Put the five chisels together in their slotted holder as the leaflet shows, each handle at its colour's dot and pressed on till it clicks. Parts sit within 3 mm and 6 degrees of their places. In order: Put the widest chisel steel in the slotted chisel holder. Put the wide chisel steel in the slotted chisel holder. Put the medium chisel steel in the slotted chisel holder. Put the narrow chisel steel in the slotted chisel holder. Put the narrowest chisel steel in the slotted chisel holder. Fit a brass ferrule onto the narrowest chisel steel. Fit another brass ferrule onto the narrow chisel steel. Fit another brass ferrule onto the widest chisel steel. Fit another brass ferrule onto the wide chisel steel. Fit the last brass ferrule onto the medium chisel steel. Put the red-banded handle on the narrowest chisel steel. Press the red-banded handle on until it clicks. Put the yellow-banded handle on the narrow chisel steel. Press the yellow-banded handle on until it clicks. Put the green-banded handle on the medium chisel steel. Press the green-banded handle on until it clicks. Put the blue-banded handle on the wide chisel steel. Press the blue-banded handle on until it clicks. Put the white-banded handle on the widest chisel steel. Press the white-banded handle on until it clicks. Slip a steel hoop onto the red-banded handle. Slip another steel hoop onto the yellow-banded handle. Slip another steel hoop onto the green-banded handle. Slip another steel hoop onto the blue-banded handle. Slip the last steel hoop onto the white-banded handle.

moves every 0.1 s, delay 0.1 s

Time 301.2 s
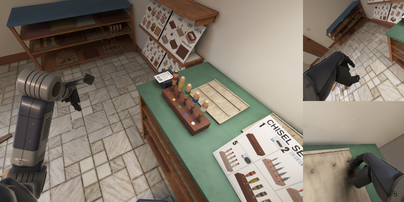C549 R686669308500600500592500460034t515523624i524572626m506571625r490540566l479539560e621578263 L428607342500600500537500407017t515475625i515431626m506457574r490459566l479461559e409614274

Rt500504500i500495500m500497501
Rt500505500i500494500m500496501
Rt500505500i500494500m500495500
Rt499504500i500496500m500495500
Rt500504499i500497499m500497499
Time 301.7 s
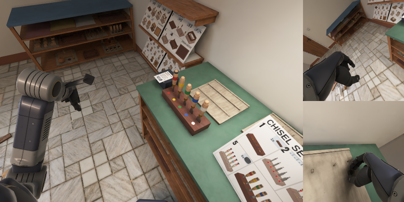C549 R686669308500600500592500460023t516527624i524565626m506566625r490540566l479539560e621578263 L428607342500600500537500407017t515475625i515431626m506457574r490459566l479461559e409614274

Rt500510497i499494498m500495498r500501498l500500498
Rt501515496i499492498m499493497r500500497l501500497
Rr500500497
R498497499i499492498r500500497l501501497
R497491500t501513496m500493498r500500497
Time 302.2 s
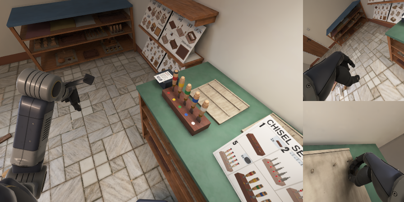C549 R686669308500600500592500460017t515531624i524563625m505564625r490540563l479539557e621578263 L428607342500600500537500407017t515475625i515431626m506457574r490459566l479461559e409614274

R494484503500499501500r500500497l500500498
R483480511500496503500r500500497l500500498
R472479519500493504500
R465479524500491504500r500501497l500501498e504479500
R461479526500491505500e502479504
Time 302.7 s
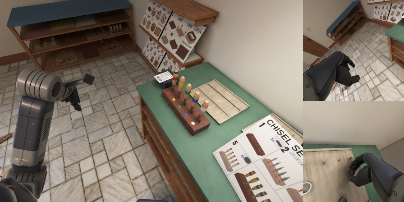C549 R677660315496600499594504467017t515531624i524563625m506563625r490540559l479540553e623572261 L428607342500600500537500407017t515475625i515431626m506457574r490459566l479461559e409614274

R459480527500490505500
R459480527500490505500r499501499l500501499
R460480527500490504500
R459480526501490504500e498487512
R459481526501491504500r500502499l500500499e496487514
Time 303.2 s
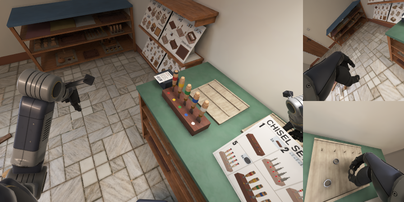C549 R655650330488599498598511486017t515531624i524563625m506563625r490542556l478542552e624563263 L428608342500600500537500407017t515475625i515431626m506457574r490459566l479461559e409614274

R459481526501491503500e495490515 Le500500501
R458481526501490502500e494490516
R458481526501490502500
R459481526502490502500
R458482525502490502500
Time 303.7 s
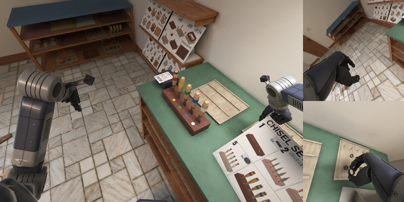C550 R632640345484599497599516504017t515531624i524563625m506563625r490543556l478542551e622557271 L428608342500600500537500407017t515475625i515431626m506457574r490459566l479461559e410615274

R458482525501491501500e489492521 Le500500502
R457482525502491500500e487490522
R457482525502490500500e486493522
R457482525502490500500e484496524
R457483525502490500500e482494524
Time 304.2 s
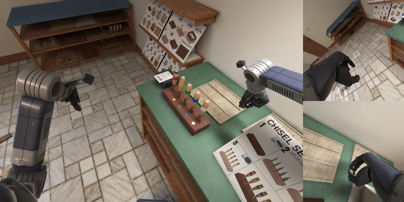C550 R609630360484599497596516523017t515531624i524563625m506563625r490543556l478542551e616552281 L428607342500600500537500407017t515475625i515431626m506457574r490459566l479461559e410614274

R457484524502490499500e480493524
R457484524502490498500
R456483524502490498500
R456484524502490498500
R456485524502490497500e470496525
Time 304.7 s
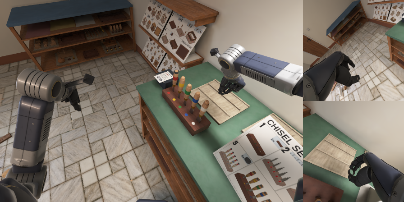C550 R585621374487599498590512541017t515531624i524563625m506563625r490543556l478542551e605549294 L428607342500600500537500407017t515475625i515431626m506457574r490459566l479461559e410614274

R456486524502490497500e467496525
R455486523502490497500e466496522
R454488523502490496500
R454489522502490495500
R454492521502490495500
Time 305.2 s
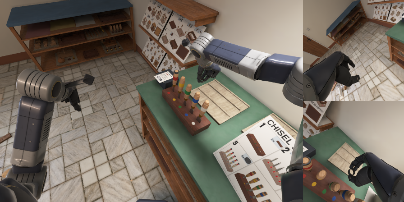C550 R561614388495600499581505558017t515531624i524563625m506563625r490543556l478542551e587548306 L428608342500600500537500407017t515475625i515431626m506457574r490459566l479461559e410614274

R456496520502491496500e456504516
R465500515501495497500
R477501508
R490501503501500500500t500513496i498492497
R498501500
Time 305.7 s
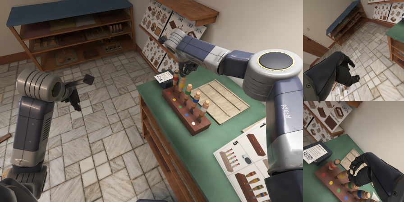C550 R543613397501600500575500566017t515531624i524563625m506563625r490543556l478542551e568550314 L429608342500600500537500407017t515475625i515431626m506457574r490459566l479461559e410614274

R501500498
hold
R501499499
R501500499
R501502499499500499500
R501503500498500499500
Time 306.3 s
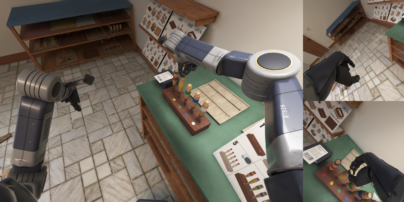C550 R542614397500600500575500566017t515531624i524563625m506563625r490543556l478542551e567550314 L428608342500600500537500407017t515475625i515431626m506457574r490459566l479461559e410614274

R501502500498500499500
R501502499
R501504498
R501505498
R501505499
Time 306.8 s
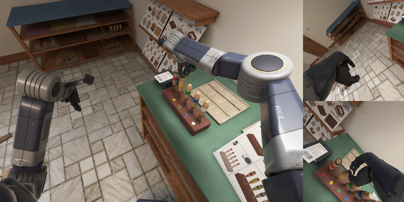C550 R543616397502600498575500566017t515531624i524563625m506563625r490543556l478542551e565552314 L428608342500600500537500407017t515475625i515431626m506457574r490459566l479461559e410614274

R501504499
R500504498
R500504498
R501504499
R501502499
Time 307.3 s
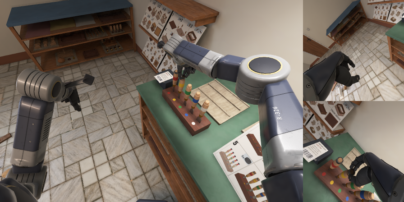C550 R543619397502600498575500566017t515531624i524563625m506563625r490543556l478542551e564554314 L428608342500600500537500407017t515475625i515431626m506457574r490459566l479461559e410614274

hold
hold
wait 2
R502499497
hold
hold
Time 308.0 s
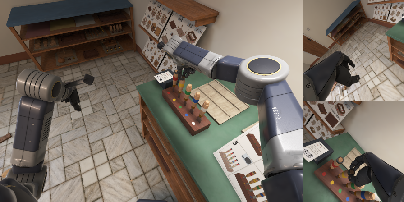C550 R543620397502600498575500566017t515531624i524563625m506563625r490543556l478542551e565554314 L428608342500600500537500407017t515475625i515431626m506457574r490459566l479461559e410614274

hold
R499503498t500507498i499496499m500497498
R498505498t501500500i500499500m500499500
R498503498t500499500i500502500m500502500
Rt500498500i500503500m500503500
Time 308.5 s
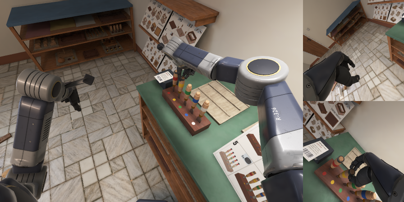C550 R542621397502600498575500566019t515529624i524563625m506564625r490543556l478542551e565555314 L428608342500600500537500407017t515475625i515431626m506457574r490459566l479461559e410614274

Rt500497500i500504500m500504500
Rt500495500i500506500m500506500r500499502l500499501
Rt500495500r500496504l501497503
R501498498r500499505l501498505
R501489498m501501500r500499503
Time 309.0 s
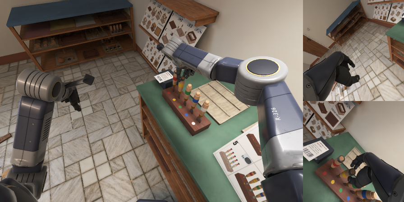C550 R542621397502600498575500566032t515524624i524570625m506571625r490541559l478539553e564555314 L428608342500600500537500407017t515475625i515431626m506457574r490459566l479461559e410614274

R504480498r500501504
R517480495501501500500i500501500l500500502e514485497
R532487491r500501503
R545495487501502500500r500500502l500500502
R552501485501502501500
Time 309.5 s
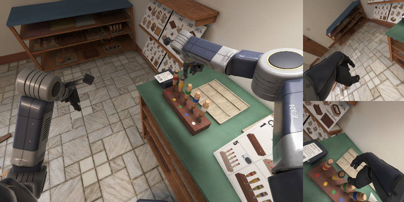C550 R552613394502600499576499565034t515523624i524571625m507571625r490542564l478539557e572549313 L429607342500600500537500407017t515475625i515431626m506457574r490459566l479461559e410614274

R554505483500502501500r500499501l501500502e542498483
R553507483500502500500r500499501e538496480
R552509482501502500500e535499480
R551510482501502500500r500499501e533503479
R550511482500502500500e530502477
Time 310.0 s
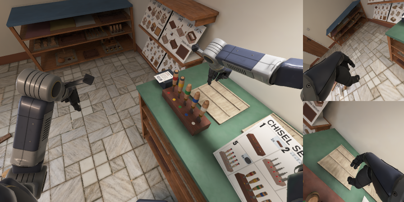C550 R580617385502600500578499562034t515523624i524571625m507571625r490541565l479539559e595547302 L428607342500600500537500407017t515475625i515431626m506457574r490459566l479461559e410614274

R550512481500502501500e528505477
R550513480500502501500e526507477
R550514480501502500500e523505477
R549515480501502500500e520506478
R548515479500502500500e519508476
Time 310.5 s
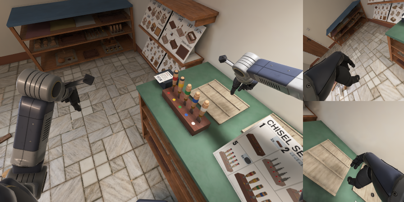C550 R608625375501600501581499559034t515523624i524571625m507571625r490540566l479539559e610549288 L428608342500600500537500407017t515475625i515431626m506457574r490459566l479461559e410614274

R547516478500502500500e517509477
R547517478500502500500e515510477
R546519477500502500500e513512479
R545519477500503500500e511512481
R544520476e509511482
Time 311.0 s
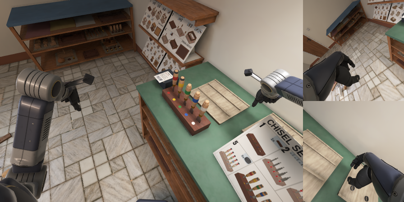C550 R634635363500600501583500556034t515523624i524571625m507571625r490540566l479539559e619554275 L428607342500600500537500407017t515475625i515431626m506457574r490459566l479461559e410614274

R544522475500502500500e508515482
R542523475500502500500e506515485
R540524474500502500500
R538526473
R534528474500501500500
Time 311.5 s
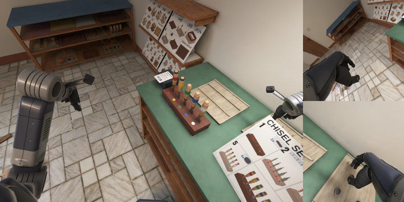C549 R657649349500600500585500553034t515523624i524571625m507571625r490540566l479539559e623562265 L428608342500600500537500407017t515475625i515431626m506457574r490459566l479461559e410614274

R525524479
R514518485
R505509493
hold
R499498499
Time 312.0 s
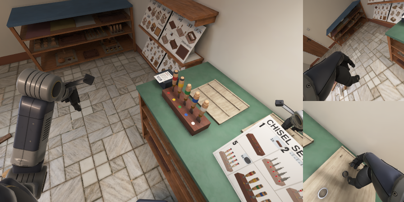C549 R667659342499600500585500552034t515523624i524571625m507571625r490540566l479539559e624570260 L428608342500600500537500407017t515475625i515431626m506457574r490459566l479461559e409614274

hold
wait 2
R498499500
hold
R498499500
hold
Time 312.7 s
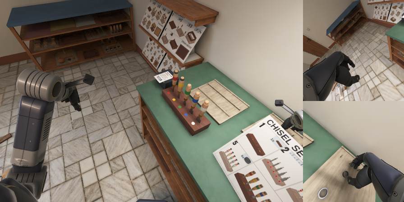C549 R667658342500600500585500552034t515523624i524571625m507571625r490540566l479539559e624570261 L428608342500600500537500407017t515475625i515431626m506457574r490459566l479461559e410614274

hold
hold
R499505499e498500504
R499512499
R499518499
R499519500
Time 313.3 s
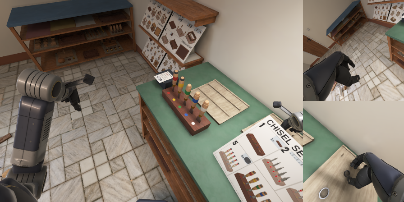C549 R667662342499600500585500552034t515523624i524571625m507571625r490540566l479539559e623571262 L428608342500600500537500407017t515475625i515431626m506457574r490459566l479461559e410614274

R499516499
R500512499
R500506499
hold
hold
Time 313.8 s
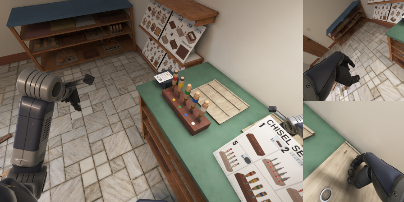C549 R667670342500600500585500552034t515523624i524571625m507571625r490540566l479539559e621577264 L428608342500600500537500407017t515475625i515431626m506457574r490459566l479461559e410614274

Rt500503500i500497500m500496500
Rt500504500i500496500m500495500
Rm500495500
Rt500503500i500496500m500495500
Rt500503500i500496500
Rt500503500i500496500
